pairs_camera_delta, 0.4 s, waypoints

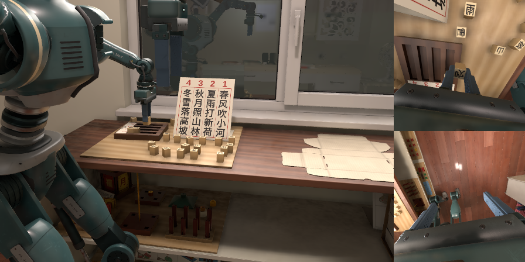R -47 -100 641, 0 96 29, -12 28 -95, 110. L -204 -52 1488, -1 96 28, -24 27 -93, 23. Base. Camera 478, 0 -96 -28

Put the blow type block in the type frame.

R: position x=+0 y=+0 z=+0 | L: position x=-23 y=+6 z=+37 rotation rx=+0.7 ry=-6.1 rz=-1.5 grip=-23 | base forward=+0 left=+0 turn_left=+0.0
